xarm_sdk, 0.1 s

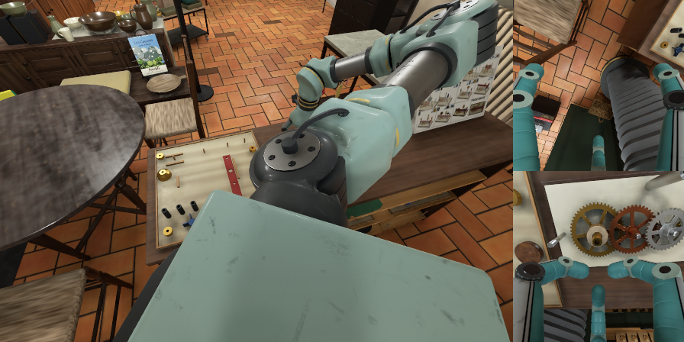R 76 -632 119, 0 0 -100, -100 -9 0, 27, tips 0 -22 132, 19 10 133, -18 10 132. L 488 57 375, 0 0 -100, 0 -100 0, 142, tips 0 82 147, 71 -41 147, -71 -41 147. Base. Head -71 53. Camera 48 -73 653, 19 -57 -80, -95 -33 0
right.set_servo_cartesian([76.2, -632.0, 118.6, -180.0, -0.2, -85.1])
right.set_gripper_position(159)
right.move_thumb(0.0, -21.6, 132.3)
right.move_index(18.6, 10.4, 132.7)
right.move_middle(-18.3, 10.4, 132.2)
left.set_servo_cartesian([487.7, 56.6, 374.8, -179.9, 0.1, 0.1])
left.set_gripper_position(850)
left.move_thumb(0.0, 82.0, 146.6)
left.move_index(71.1, -41.0, 146.5)
left.move_middle(-71.1, -41.1, 146.5)
base.move(0.0, 0.0, 0.0)
head.move(-71.0, 53.0)

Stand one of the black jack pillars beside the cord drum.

right.set_servo_cartesian([120.0, -579.0, 115.0, -179.7, 0.0, -86.1])
right.move_thumb(0.0, -21.8, 132.3)
right.move_index(18.7, 10.5, 132.0)
right.move_middle(-18.7, 10.4, 131.9)
left.set_servo_cartesian([487.5, 56.2, 374.7, -180.0, 0.0, 0.1])
